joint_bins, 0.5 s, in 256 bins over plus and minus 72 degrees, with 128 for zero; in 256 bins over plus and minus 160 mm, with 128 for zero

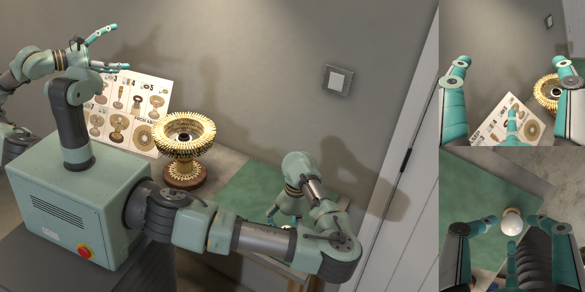R joints 68 80 -68 121 124 -113 -92, 362 -416 87, -1 0 -100, -98 20 1, 57, tips 0 -37 146, 32 19 146, -32 18 146. L joints 64 69 -17 142 -124 65 -66, 430 201 463, 79 -61 -7, -61 -79 0, 142, tips 0 82 147, 71 -41 147, -71 -41 147. Torso joints 336. Base. Camera -493 -588 1034, 72 34 -61, 45 -89 3

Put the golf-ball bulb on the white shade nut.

126 128 128 128 125 130 127 102 128 128 128 128 128 128 128 128 128 128 128 128 128 128 128 128 255 128 128 128 128 128 128 128 128 128 128 128 128 128
